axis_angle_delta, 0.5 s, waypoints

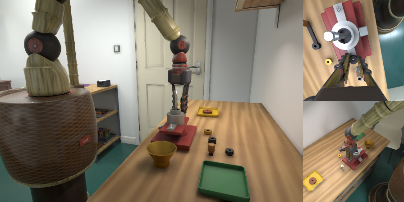R 519 269 108, 0 0 -100, -99 16 0, 24. Base. Camera 755 -520 346, -42 88 -23, 91 42 -3

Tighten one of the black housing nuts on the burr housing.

position: 0.0 -0.1 0.0; rotation: 0.01 0.01 -1.00 39.2; gripper: 3.4
base: 0.0 0.0 0.0
